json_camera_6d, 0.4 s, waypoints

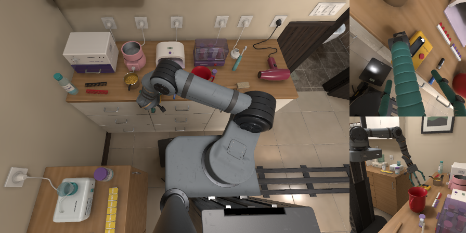R -131 -118 992, -1 -14 99, -1 -99 -14, 128. Base. Camera 901, 0 -40 -92
{"arm": {"position": [-0.131, -0.118, 0.992], "rotation": [-1.000, 0.010, -0.014, -0.008, -0.990, -0.142], "gripper": 0.128}, "base": [0.000, 0.000, 0.000]}

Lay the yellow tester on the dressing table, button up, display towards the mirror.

{"arm": {"position": [-0.134, -0.133, 0.993], "rotation": [-1.000, 0.011, -0.014, -0.013, -0.979, 0.205], "gripper": 0.128}, "base": [0.000, 0.000, 0.000]}
